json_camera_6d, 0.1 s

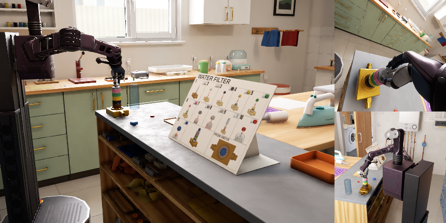R -271 -144 1647, 0 97 23, 6 -23 97, 24, tips 13 21 104, 20 58 105, 5 57 105, -8 35 48, -18 35 43. Base. Camera 419, -1 -97 -24
{"arm": {"position": [-0.271, -0.144, 1.647], "rotation": [-0.998, -0.013, 0.054, 0.056, -0.230, 0.972], "gripper": 0.024, "thumb": [0.013, 0.021, 0.104], "index": [0.020, 0.058, 0.105], "middle": [0.005, 0.057, 0.105], "ring": [-0.008, 0.035, 0.048], "little": [-0.018, 0.035, 0.043]}, "base": [0.000, 0.000, 0.000]}

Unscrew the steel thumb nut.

{"arm": {"position": [-0.272, -0.145, 1.648], "rotation": [-0.928, 0.090, -0.362, -0.373, -0.218, 0.902], "gripper": 0.009, "thumb": [0.014, 0.033, 0.101], "index": [0.019, 0.050, 0.103], "middle": [0.005, 0.050, 0.103], "ring": [-0.009, 0.035, 0.047], "little": [-0.018, 0.035, 0.043]}, "base": [0.000, 0.000, 0.000]}
